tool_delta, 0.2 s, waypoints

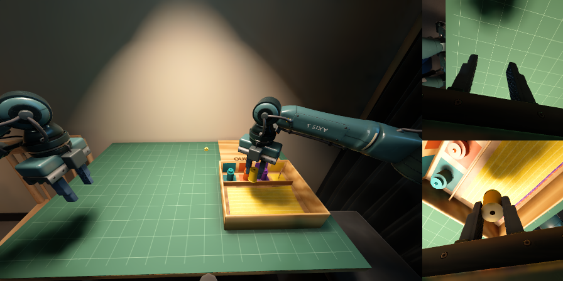R 141 328 342, 0 100 0, 82 0 -58, 27. L -340 293 249, 0 100 -1, -3 1 100, 44. Base. Head -1 31. Camera 1259, 0 52 86, 100 0 0

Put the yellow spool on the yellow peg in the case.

R545518500500501501495 B500500500
